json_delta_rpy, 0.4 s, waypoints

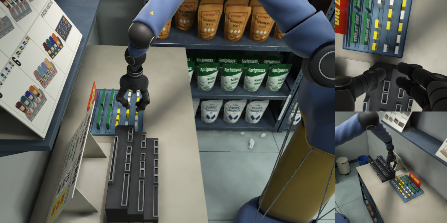R 150 -890 209, -4 -9 -99, -43 90 -7, 19, tips 0 -22 176, 15 20 178, -15 20 178. Base. Camera 947 -506 1037, -69 -20 -70, -32 95 5

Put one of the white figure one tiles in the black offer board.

{"arm": {"position": {"x": -37.9, "y": -7.7, "z": -101.3}, "rotation": {"roll": 5.6, "pitch": -2.4, "yaw": -5.6}, "thumb": {"thumb_x": 0.0, "thumb_y": 0.4, "thumb_z": 0.2}, "index": {"index_x": 0.0, "index_y": 0.3, "index_z": 0.1}, "middle": {"middle_x": 0.0, "middle_y": 0.3, "middle_z": 0.1}}, "base": {"forward": 0.0, "left": 0.1, "turn_left": 0.0}}
